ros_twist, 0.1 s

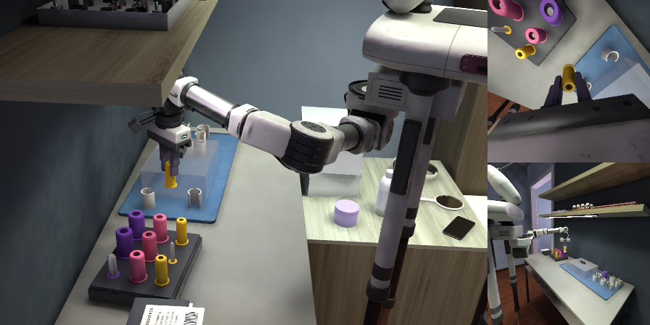R 640 324 967, 1 0 -100, 97 -26 1, 24. Base. Camera -20 1201 1555, 41 -79 -46, -88 -47 3

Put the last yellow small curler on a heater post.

twist: {linear: {x: -0.154, y: 0.212, z: -0.002}, angular: {x: 0.01, y: 0.03, z: -0.20}}
gripper: {position: 0.014}
cmd_vel: {linear: {x: 0.000, y: 0.000}, angular: {z: 0.00}}
